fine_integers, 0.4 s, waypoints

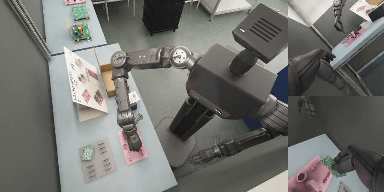R 423 -156 990, 5 3 -100, 38 93 5, 0, tips 13 34 104, 17 44 106, 3 44 105, -10 40 103, -23 41 92. L 238 132 904, 38 -28 -88, -75 47 -47, 81, tips 13 10 103, 18 -89 104, 3 -90 105, -11 -90 102, -24 -88 86. Base. Camera 578 -49 1839, -43 -28 -86, -63 77 7
42270,-15612,98963,5952,30347,598,0,1291,3372,10436,1689,4415,10550,332,4425,10497,-1019,4001,10252,-2262,4141,9185,23816,13177,90410,-13714,25155,-6521,8060,1267,1035,10330,1773,-8905,10425,333,-8955,10524,-1053,-9008,10211,-2364,-8794,8570,0,0,0

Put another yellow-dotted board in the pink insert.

42558,-15853,98810,5959,30382,634,0,1229,4468,10039,1689,3515,10150,332,4325,10397,-991,3853,10188,-2261,4136,9185,24074,12954,90384,-13733,25187,-6463,8060,1265,1034,10330,1773,-8905,10425,333,-8955,10524,-1054,-9010,10210,-2365,-8793,8571,134,-63,-2
